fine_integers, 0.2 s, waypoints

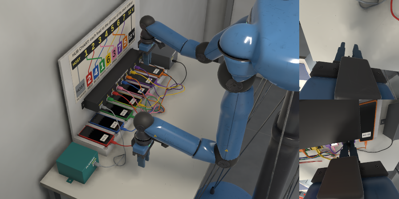R 626 -292 944, 0 0 -100, 0 -100 0, 10. L 370 263 892, 0 0 -100, 1 -100 0, 27. Base. Camera -80 1157 2106, 32 -68 -66, -90 -44 1
62588,-29203,94373,31411,-30,-7,976,37031,26271,89236,31382,104,43,2675,0,0,0

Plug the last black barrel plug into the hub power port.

64092,-29125,94407,31431,235,2,0,37008,26275,89268,31382,103,44,2675,9,7,7
